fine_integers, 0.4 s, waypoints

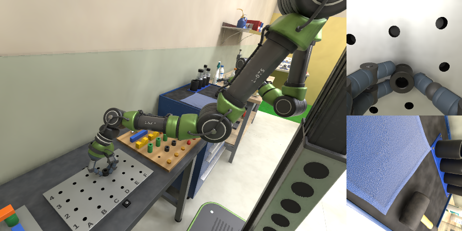R 382 -395 1094, 65 -37 -67, 58 -33 74, 126, tips 0 -75 146, 12 74 147, -12 74 147. L 534 449 895, -1 -2 -100, 26 97 -3, 19, tips 0 18 145, 12 -18 147, -12 -18 147. Base. Camera 80 728 1439, 45 -76 -47, -82 -56 11
38223,-39485,109390,20469,11838,5323,12610,0,-7488,14558,1152,7371,14671,-1152,7371,14671,53386,44941,89523,-4103,-31053,407,1881,0,1800,14539,1151,-1807,14682,-1151,-1774,14694,0,0,0

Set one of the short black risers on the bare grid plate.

38236,-39461,109408,20467,11836,5325,12610,0,-7483,14560,1152,7360,14675,-1152,7360,14675,52755,43976,91916,-4513,-31023,390,2887,0,2274,14542,1152,-2280,14685,-1152,-2256,14697,18,-1,-1
